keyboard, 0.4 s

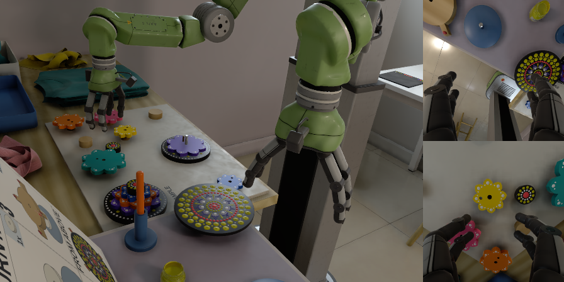R -251 495 1009, 1 100 0, -26 0 -97, 78, tips 18 -47 147, 18 47 147, -18 47 147, -18 -46 147. L 163 354 514, 0 100 0, -86 0 50, 126, tips 18 74 147, 18 -74 147, -18 -74 147, -18 74 147. Base. Camera 1338, 4 47 88, 100 -8 0

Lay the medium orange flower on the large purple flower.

R> a79 w19 e1 z2
